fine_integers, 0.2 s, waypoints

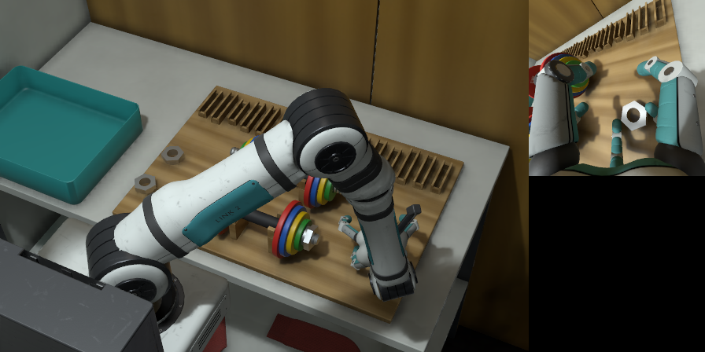R 534 -234 80, 77 39 -50, -45 -22 -86, 101, tips 0 -59 147, 56 -18 146, 34 47 146, -34 47 146, -56 -18 147. Base. Camera -482 -537 1354, 60 33 -73, 45 -89 -3
53446,-23395,8030,-18440,11413,-6490,10142,0,-5910,14680,5592,-1817,14620,3430,4748,14647,-3432,4730,14638,-5595,-1820,14656,0,0,0

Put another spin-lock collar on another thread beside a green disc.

53402,-23469,6744,-18382,11476,-6605,7907,0,-4893,14681,4600,-1478,14621,2830,3868,14648,-2832,3850,14639,-4600,-1478,14655,-15,16,0
